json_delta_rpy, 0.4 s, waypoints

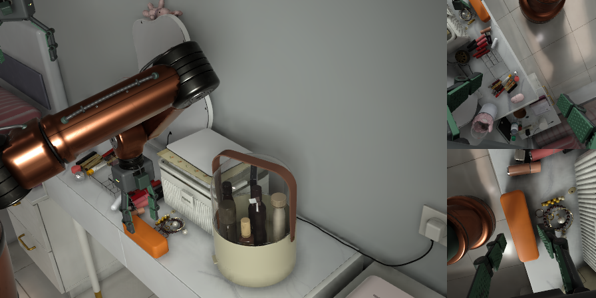R 431 -364 79, 0 0 -100, 71 -71 0, 66. L 643 -62 469, 0 0 -100, 0 100 0, 138. Camera -623 -692 929, 86 7 -51, 5 -100 -6

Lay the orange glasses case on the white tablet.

{"right": {"position": {"x": -0.4, "y": 0.1, "z": -47.6}, "rotation": {"roll": 0.0, "pitch": -0.1, "yaw": 0.1}}, "left": {"position": {"x": 0.2, "y": -0.1, "z": 0.0}}}
